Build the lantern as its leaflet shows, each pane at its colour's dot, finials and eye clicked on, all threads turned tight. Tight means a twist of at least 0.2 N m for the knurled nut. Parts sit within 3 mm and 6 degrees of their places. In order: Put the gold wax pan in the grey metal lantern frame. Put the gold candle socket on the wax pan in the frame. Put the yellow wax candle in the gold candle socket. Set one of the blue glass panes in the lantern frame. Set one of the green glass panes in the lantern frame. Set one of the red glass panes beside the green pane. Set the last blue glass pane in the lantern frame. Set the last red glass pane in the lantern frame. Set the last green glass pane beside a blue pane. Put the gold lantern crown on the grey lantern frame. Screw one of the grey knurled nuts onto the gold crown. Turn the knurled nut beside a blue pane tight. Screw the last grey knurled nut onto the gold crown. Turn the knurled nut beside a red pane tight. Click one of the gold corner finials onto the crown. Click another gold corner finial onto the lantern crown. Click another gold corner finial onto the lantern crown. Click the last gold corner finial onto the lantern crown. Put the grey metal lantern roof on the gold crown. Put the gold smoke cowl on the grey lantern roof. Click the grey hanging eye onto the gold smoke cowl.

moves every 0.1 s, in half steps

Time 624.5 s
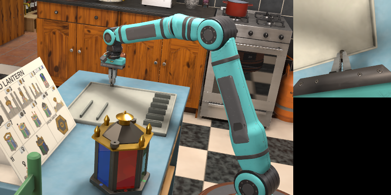C524 R469675691500600500404500526006

R505406480
R509400450
R513406418
R516422390
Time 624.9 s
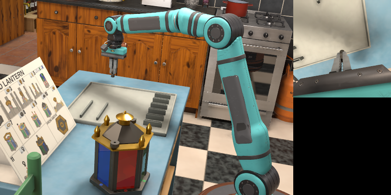C524 R471660682500600500404500527006

R517438373
R519452366
R518456362
R520458360
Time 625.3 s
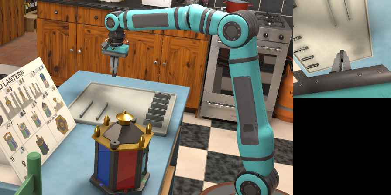C524 R473653663500600500404500527006

R520458360
R522458359
R520458360
R520458360
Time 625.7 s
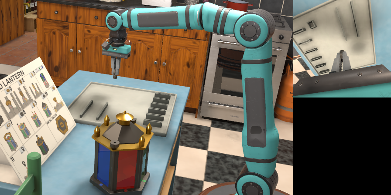C524 R476645637500600501404500527006

R520458360
R520458362
R520458362
R518458360
